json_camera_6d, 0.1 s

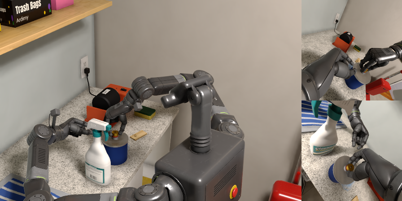R -143 128 1462, -5 88 48, -100 -2 -6, 23, tips 14 28 125, 25 65 126, 6 66 126, -10 41 60, -22 40 54. L -237 118 1434, 89 27 37, 21 48 -85, 3, tips 15 -34 125, 16 -60 125, 6 -44 75, -10 -40 66, -21 -39 59. Base. Camera 1831, 5 -88 -48
{"right": {"position": [-0.143, 0.128, 1.462], "rotation": [0.040, 0.481, -0.876, -0.998, -0.023, -0.058], "gripper": 0.023, "thumb": [0.014, 0.028, 0.125], "index": [0.025, 0.065, 0.126], "middle": [0.006, 0.066, 0.126], "ring": [-0.010, 0.041, 0.060], "little": [-0.022, 0.040, 0.054]}, "left": {"position": [-0.237, 0.118, 1.434], "rotation": [0.402, -0.837, -0.371, 0.208, 0.478, -0.853], "gripper": 0.003, "thumb": [0.015, -0.034, 0.125], "index": [0.016, -0.060, 0.125], "middle": [0.006, -0.044, 0.075], "ring": [-0.010, -0.040, 0.066], "little": [-0.021, -0.039, 0.059]}, "base": [0.000, 0.000, 0.000]}

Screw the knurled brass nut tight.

{"right": {"position": [-0.143, 0.128, 1.463], "rotation": [0.458, 0.447, -0.769, -0.888, 0.182, -0.423], "gripper": 0.027, "thumb": [0.014, 0.025, 0.125], "index": [0.024, 0.068, 0.126], "middle": [0.006, 0.070, 0.126], "ring": [-0.010, 0.041, 0.060], "little": [-0.021, 0.040, 0.054]}, "left": {"position": [-0.237, 0.118, 1.434], "rotation": [0.402, -0.837, -0.371, 0.208, 0.478, -0.853], "gripper": 0.003, "thumb": [0.015, -0.034, 0.125], "index": [0.015, -0.060, 0.125], "middle": [0.006, -0.044, 0.075], "ring": [-0.010, -0.040, 0.065], "little": [-0.021, -0.039, 0.059]}, "base": [0.000, 0.000, 0.000]}
